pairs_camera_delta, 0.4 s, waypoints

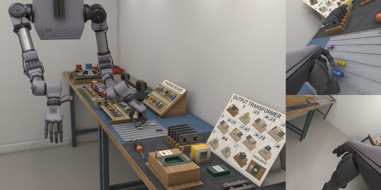R -392 187 1615, -2 97 26, 24 26 -94, 96, tips 15 -12 123, 26 105 124, 5 106 125, -16 106 122, -40 102 103. L -26 165 1986, -1 96 26, -94 -10 33, 13, tips 15 -27 108, 23 -66 110, 5 -43 74, -11 -40 66, -27 -38 59. Base. Camera 1516, 1 -96 -27

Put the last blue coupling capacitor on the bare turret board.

R: position x=+1 y=-1 z=+0 rotation rx=+0.1 ry=+0.0 rz=+0.0 | L: position x=+0 y=+16 z=+2 grip=+1 thumb thumb_x=+0 thumb_y=+0 thumb_z=+0 index index_x=-1 index_y=+0 index_z=+0 middle middle_x=+0 middle_y=+0 middle_z=-1 ring ring_x=+0 ring_y=+0 ring_z=+0 little little_x=+0 little_y=+0 little_z=+0 | base forward=-1 left=+0 turn_left=+0.0
